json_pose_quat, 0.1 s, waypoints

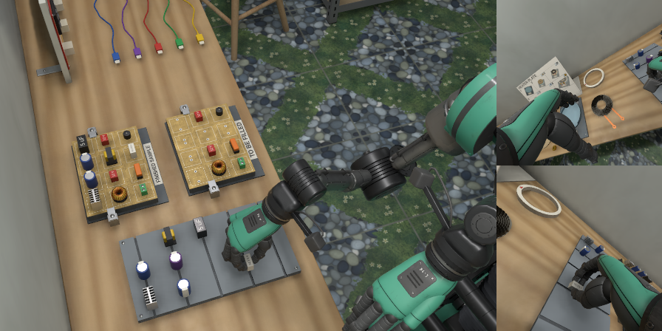R 564 -255 55, -1 0 -100, 98 -18 -1, 9, tips 15 36 124, 24 60 125, 6 60 125, -10 40 65, -21 39 59. L 491 10 277, 0 0 -100, -100 0 0, 96, tips 15 12 123, 21 -106 124, 4 -106 125, -13 -107 122, -28 -104 102. Base. Camera 832 210 1104, -29 -51 -81, -87 49 1
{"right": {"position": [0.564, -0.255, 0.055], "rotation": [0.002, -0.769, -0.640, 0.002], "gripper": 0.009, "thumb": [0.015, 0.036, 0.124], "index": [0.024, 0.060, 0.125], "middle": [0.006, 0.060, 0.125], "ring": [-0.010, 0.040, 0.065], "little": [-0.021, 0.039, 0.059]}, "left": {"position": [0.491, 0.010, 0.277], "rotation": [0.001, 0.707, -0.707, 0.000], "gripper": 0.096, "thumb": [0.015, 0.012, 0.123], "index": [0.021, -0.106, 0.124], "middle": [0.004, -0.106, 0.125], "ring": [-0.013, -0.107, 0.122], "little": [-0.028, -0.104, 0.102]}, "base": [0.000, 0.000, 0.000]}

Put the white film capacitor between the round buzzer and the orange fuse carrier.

{"right": {"position": [0.545, -0.308, 0.085], "rotation": [-0.001, -0.770, -0.638, 0.002], "gripper": 0.000, "thumb": [0.016, 0.049, 0.120], "index": [0.023, 0.053, 0.123], "middle": [0.005, 0.053, 0.123], "ring": [-0.010, 0.040, 0.061], "little": [-0.020, 0.039, 0.056]}, "left": {"position": [0.491, 0.010, 0.278]}}
